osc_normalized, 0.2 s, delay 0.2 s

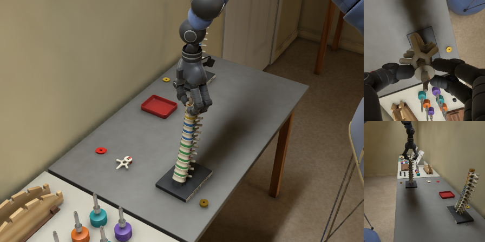R 693 -73 304, 1 5 -100, -63 78 4, 25, tips 0 -27 159, 15 22 160, -15 19 160. Base. Camera 597 1093 1183, 8 -78 -62, -99 -11 0

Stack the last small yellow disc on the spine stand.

[0.000, 0.000, 0.000, 0.000, 0.000, 0.000, 0.56, 0.000, 0.000, 0.000, 0.000, 0.000, 0.000, 0.000, 0.021, 0.000, 0.000, 0.000, 0.000]
